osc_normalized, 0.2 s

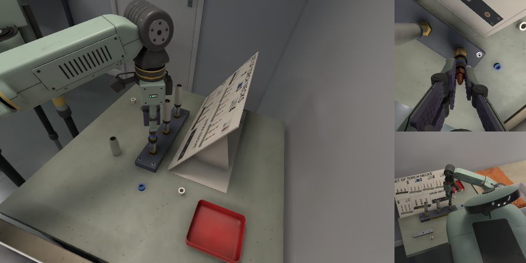R 648 104 152, 0 0 -100, 72 -70 0, 12. Base. Camera 899 -192 526, -26 65 -71, 86 49 14

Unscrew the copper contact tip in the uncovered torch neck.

[-0.001, -0.007, 0.000, 0.000, -0.001, 0.007, 0.64, 0.000, 0.000, 0.000]
